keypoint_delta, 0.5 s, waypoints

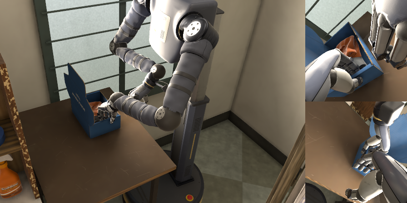R -9 981 1193, -3 100 2, -85 -2 -53, 56, tips 15 12 124, 21 82 125, 4 82 125, -12 83 121, -28 85 110. L -139 1012 1147, 0 100 -1, 54 0 -84, 5, tips 15 -36 124, 21 -56 125, 5 -56 125, -12 -56 122, -28 -55 109. Base. Camera 1086, 4 61 79, 100 -7 0

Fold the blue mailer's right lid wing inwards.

R488486501495500497503500502t500501500i500500500m500500500r500500500l500500500 L498500425497500505504500497t502484494i499507497m500505498r501505498l500501500 B500500500
